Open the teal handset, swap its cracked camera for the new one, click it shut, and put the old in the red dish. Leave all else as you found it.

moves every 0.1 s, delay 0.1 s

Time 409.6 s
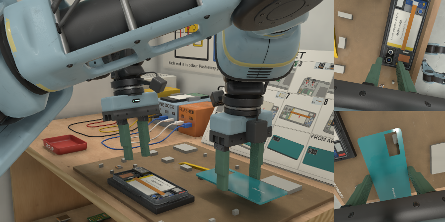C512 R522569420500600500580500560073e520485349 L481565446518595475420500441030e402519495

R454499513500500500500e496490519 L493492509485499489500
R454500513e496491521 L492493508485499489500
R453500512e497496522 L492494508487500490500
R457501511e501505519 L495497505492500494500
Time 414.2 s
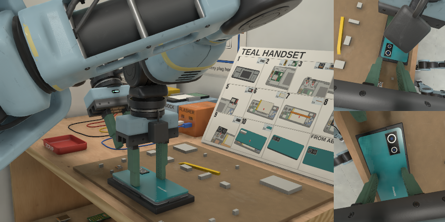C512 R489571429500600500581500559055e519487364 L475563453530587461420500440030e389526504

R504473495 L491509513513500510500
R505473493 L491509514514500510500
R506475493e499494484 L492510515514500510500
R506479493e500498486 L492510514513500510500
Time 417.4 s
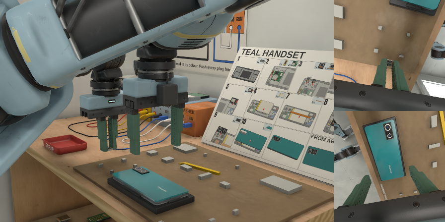C512 R492555424500600500581500559080e519483354 L459569474501600500420501440012e386513507

R500500500 L465499540
L465500539
L465500539
L466501539
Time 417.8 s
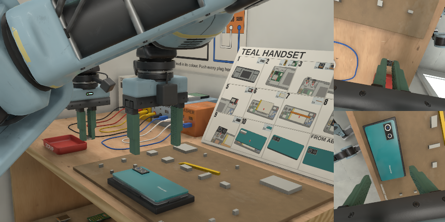C512 R492555424500600500581500559080e519483354 L443568491501600500420501440012e367514514

L468502538e461499508
L472504532e468498505
L479506525
L487507516
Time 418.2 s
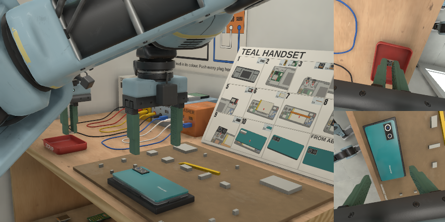C512 R492555424500600500581500559080e519483354 L430570506501600500420500440012e352514517

L495504507
hold
L500499500
hold
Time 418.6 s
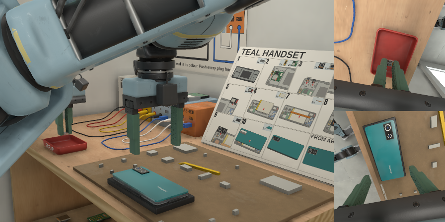C512 R492555424500600500581500559080e519483354 L428571509500600500420500440012e351514517

L500505500
L500516500
L500521500
L500519500
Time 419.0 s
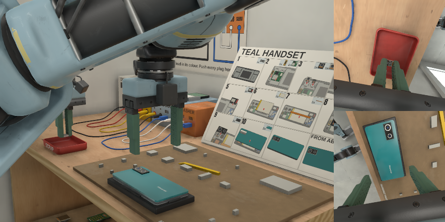C512 R492555424500600500581500559080e519483354 L428575509500600500420500440012e351517517

L500512500
L500506499
hold
hold
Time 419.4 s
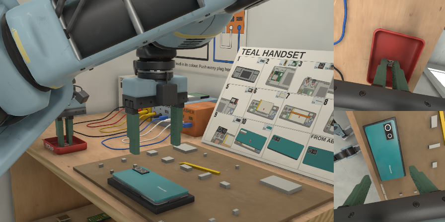C512 R492555424500600500581500559080e519483354 L428579509500600501420501440012e351518517

L500501500
L500501500499500500515
L500500500499500500512
hold
hold
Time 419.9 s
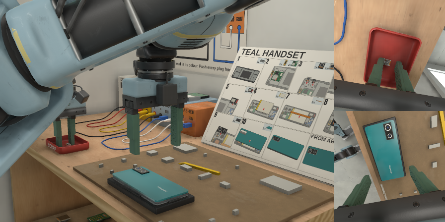C512 R492555424500600500581500559080e519483354 L428579509500600500420500440024e351518517

L500499500
L500492500
L500482500
L499473502
L497469505500500500540
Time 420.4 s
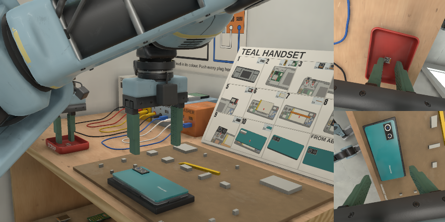C512 R492555424500600500581500559080e519483354 L428574509500600500420500440024e350516517

L495470507500500500540
L494473508500500500540e494486500
Re500499501 L495478508500500500540e495487500
L496483506
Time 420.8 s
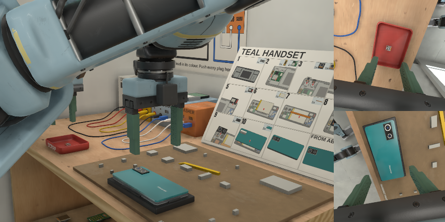C512 R492556424500600500581500559080e519483354 L425561512500600500420500440061e348510517

L498491504
L499500501500500501500
L500500500
hold
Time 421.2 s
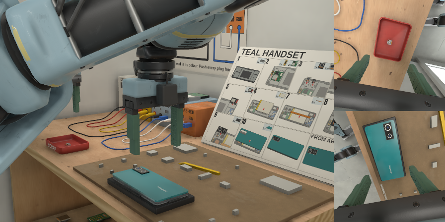C512 R492555425500600500581500559080e519483354 L424558514500600500420500440079e347509516

hold
hold
hold
hold
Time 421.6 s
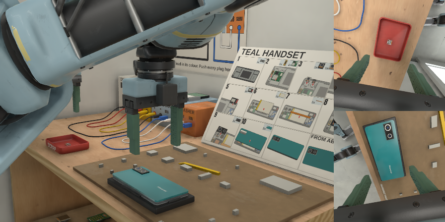C512 R492555424500600500581500559080e519483354 L424558514500600500420500440079e347509516

hold
hold
hold
hold
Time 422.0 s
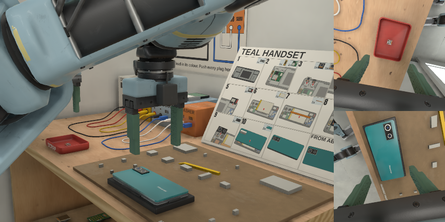C512 R492555424500600500581500559080e519483354 L424558514500600500420500440079e347509516

done
